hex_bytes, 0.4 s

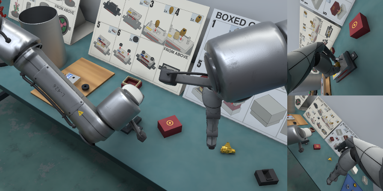R 126 406 375, 0 100 0, 28 0 96, 104, tips 9 -10 133, 25 112 135, 7 113 135, -11 113 131. L -69 644 614, -40 85 34, -53 9 -84, 5, tips 16 -35 134, 19 -65 135, 7 -48 68, -11 -46 60. Base. Camera 688, 0 69 73, 100 1 0

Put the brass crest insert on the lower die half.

800800800800800800000800800800800800800800800800800800800800800800800800800EF57B38DB8417F072A847800800800800800800800800800
